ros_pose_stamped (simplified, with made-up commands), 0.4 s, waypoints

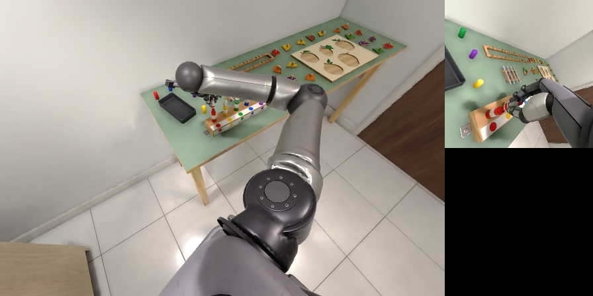R 431 -376 146, 1 -5 -100, 21 -98 6, 5, tips 14 29 104, 20 45 105, 6 48 105, -8 36 47. Base. Head -48 58. Camera 96 -54 580, 35 -39 -85, -75 -66 0
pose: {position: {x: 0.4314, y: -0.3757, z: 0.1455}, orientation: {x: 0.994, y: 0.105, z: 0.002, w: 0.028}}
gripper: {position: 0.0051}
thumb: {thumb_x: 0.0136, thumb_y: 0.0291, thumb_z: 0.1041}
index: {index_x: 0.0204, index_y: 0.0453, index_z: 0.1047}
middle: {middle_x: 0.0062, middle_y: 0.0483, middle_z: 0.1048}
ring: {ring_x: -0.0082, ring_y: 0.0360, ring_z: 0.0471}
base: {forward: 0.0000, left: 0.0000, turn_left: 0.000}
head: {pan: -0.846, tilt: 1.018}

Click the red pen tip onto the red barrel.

pose: {position: {x: 0.4309, y: -0.3756, z: 0.1463}, orientation: {x: 0.994, y: 0.106, z: 0.001, w: 0.025}}
gripper: {position: 0.0000}
thumb: {thumb_x: 0.0156, thumb_y: 0.0424, thumb_z: 0.0996}
index: {index_x: 0.0185, index_y: 0.0387, index_z: 0.1020}
middle: {middle_x: 0.0053, middle_y: 0.0404, middle_z: 0.1009}
ring: {ring_x: -0.0082, ring_y: 0.0351, ring_z: 0.0470}
base: {forward: 0.0002, left: -0.0001, turn_left: 0.000}
head: {pan: -0.844, tilt: 1.017}
